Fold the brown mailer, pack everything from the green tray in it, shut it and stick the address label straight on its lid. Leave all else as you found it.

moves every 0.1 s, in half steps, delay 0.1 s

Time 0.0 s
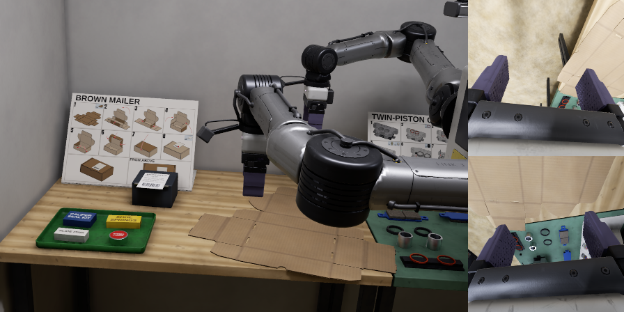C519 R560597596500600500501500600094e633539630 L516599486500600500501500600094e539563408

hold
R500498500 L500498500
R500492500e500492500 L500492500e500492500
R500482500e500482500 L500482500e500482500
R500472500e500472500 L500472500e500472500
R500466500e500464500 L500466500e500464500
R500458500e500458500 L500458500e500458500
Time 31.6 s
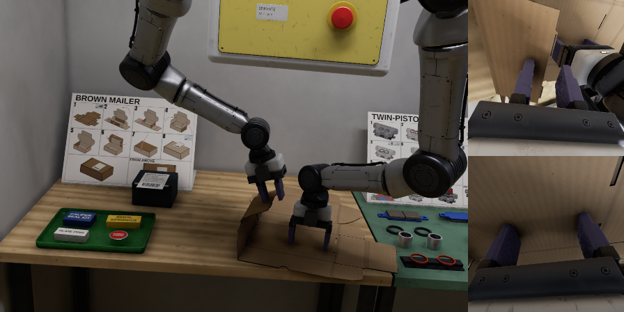C519 R559666550497599487597500474079e609589499 L537640561534594491591465477032e449558569

L504506498
L502500499500500500512
L488472502502500508500
L473442505504500516500
L476450506505500513500
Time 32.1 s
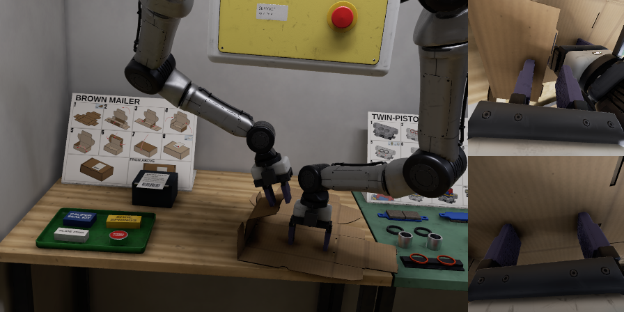C519 R559666550497599487597500474079e609589499 L539639560534594491591465477032e451558569

hold
L497498499
hold
hold
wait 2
L477466503501500511510
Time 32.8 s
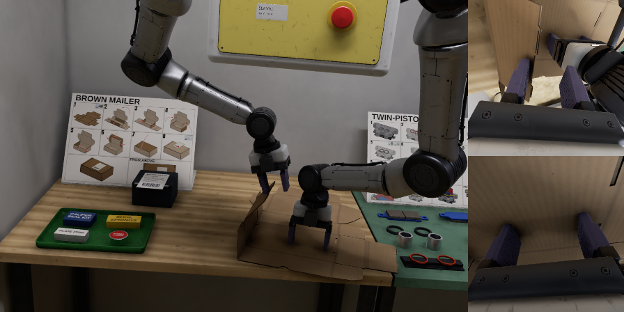C519 R559666550497599487597500474079e609589499 L536633561528596493593471476044e448555571

L457436509505500518500e478456526
L466450509504500512500
L487482500500500504500
hold
L498500501
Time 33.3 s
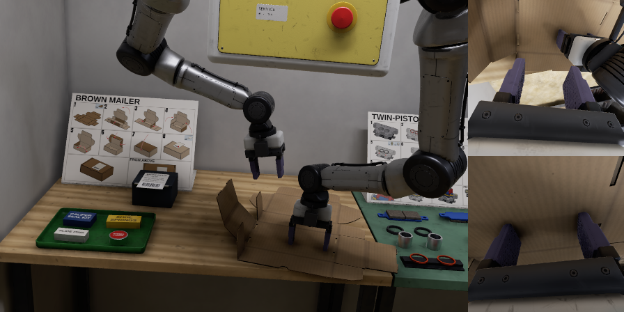C519 R559666550497599487597500474079e609589499 L530624562521598495595479476054e445549574

hold
hold
hold
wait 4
R521478480
R541444462499500503460 L498508496499500503526
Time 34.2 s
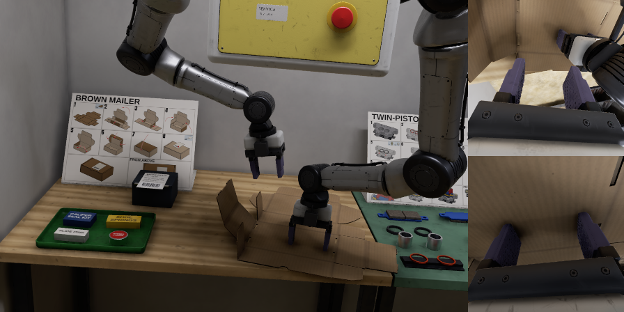C519 R559666550497599487597500475080e609589499 L530624562520598495595479476054e445549575

R562446442506500503460 L504544486495500512500
R570474428512500505460 L506582478493502524500
R575498416515500506500 L510600472490502528500e578546489
R574510414516500505460 L511602474491502525500e580546484
R572526422514500504463 L516600482493502517500e574546473
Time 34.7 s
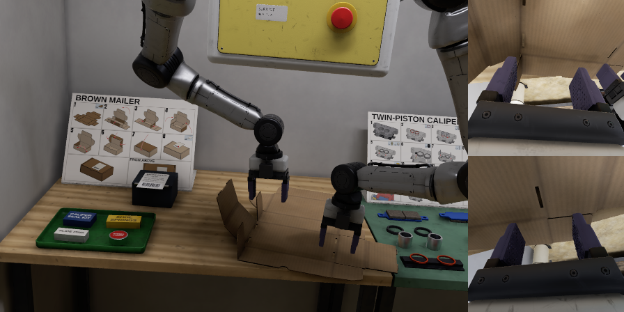C519 R576658532493600496597505475062e629584480 L531641558504599489597494475078e456556573

R563538432509500504500 L520598487497500511500e568548465
R541528457 L520584491498500505500
R515510485 L515566494
L507544501
L503532501
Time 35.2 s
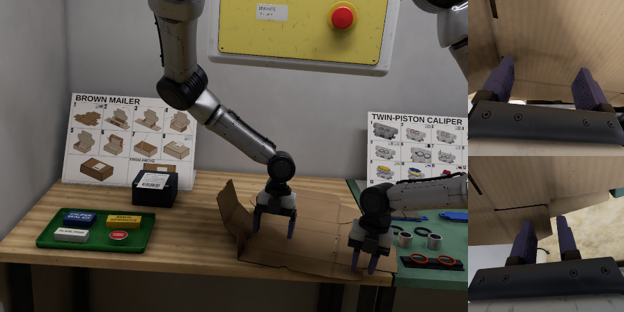C519 R587664520491600502596509475030e640577468 L536663555496599486597500475080e472567565

R500502500 L502526499
L500524500
L498518501
hold
hold
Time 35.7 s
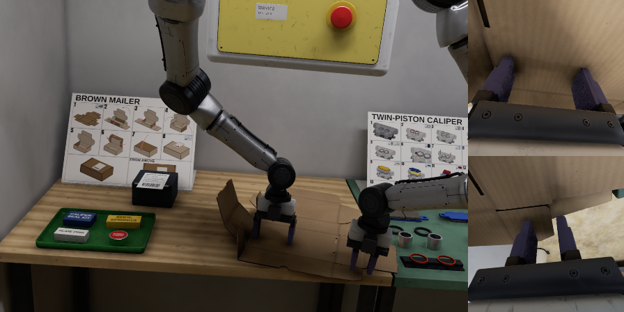C519 R587664520491600501596509475030e639577468 L536666555497599487597500475080e474569562

hold
hold
hold
R504498500
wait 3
R503508501
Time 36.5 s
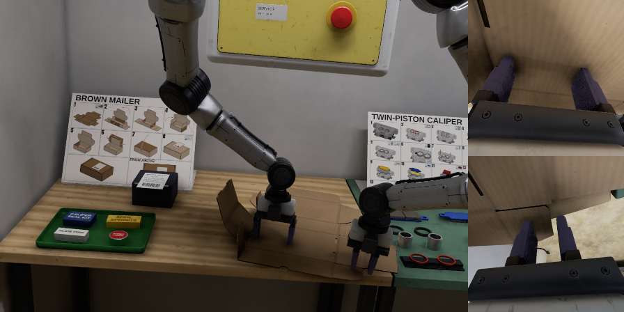C519 R587664520491600501596509475030e640577468 L536666555497599487597500475080e474569562

R502516504
R502520504
R499518503
R494510501
R487506505
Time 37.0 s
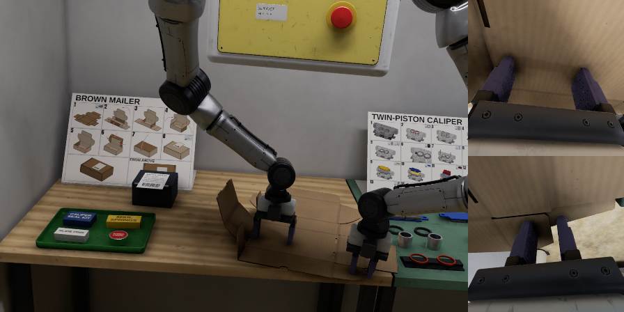C519 R587667521492600501596508475030e638578469 L536666555497599487597500475080e474569562

R479504507
R474502507
R480494504
R488484502
R484464504e513492502
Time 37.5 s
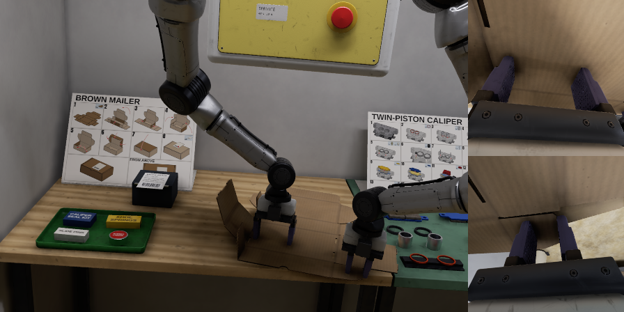C519 R585667522493600501597507475031e636579469 L536666555497599487597500475080e474569562

R479448507
R465440510
R449440514
R428450519504498507500
R417468523504498512500
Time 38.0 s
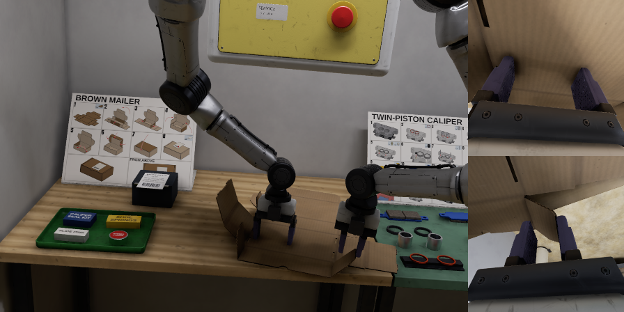C519 R578653524492600501596508475031e637578469 L536666555497599487597500475080e474569562

R412496523506500519500
R416520521507500526500
R435544515505500527500
R456556510505500522500
R470544507505500518500
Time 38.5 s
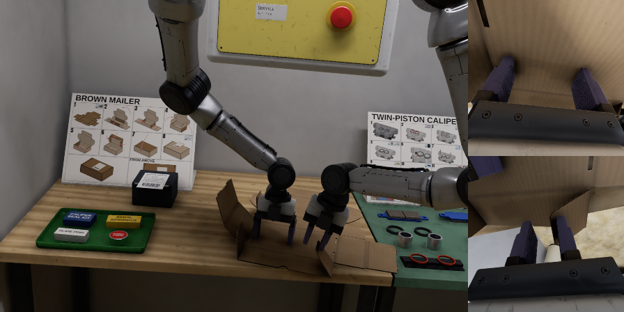C519 R557655529474596506593526476030e626584472 L536666555497599487597500475080e474569562

R481534503503500514500e494504510
R494520501
R500508500
R503504501
R503504501
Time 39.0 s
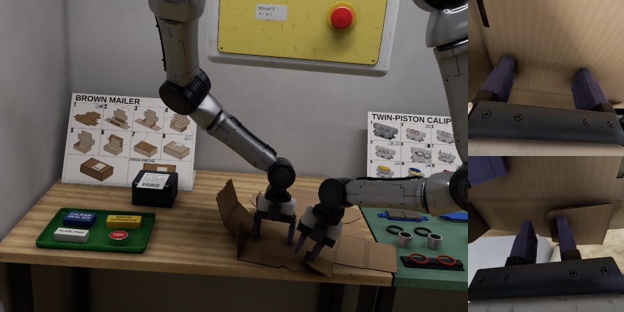C519 R553661530467594508591534476029e623586474 L536666555497599487597500475080e474569562

R502504499
R504498498501500497500
R516468496497498486500
R532440492494500476500
R545436491494500476500
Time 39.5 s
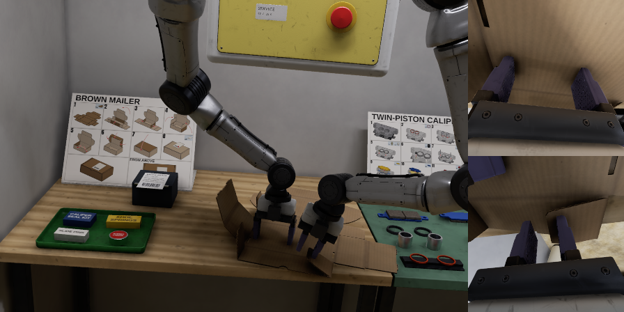C519 R555657529473596507593528476030e624585473 L536666555497599487597500475080e474569562

R552448487493500479500
R554454487494500481500
R550458487495500482500
R532472492498500488500
hold
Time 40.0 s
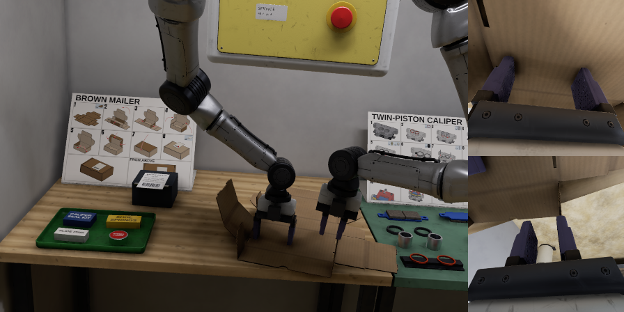C519 R568644526491600502596510475030e631582471 L536666555497599487597500475080e474569562

hold
hold
hold
hold
R507508483519500494494
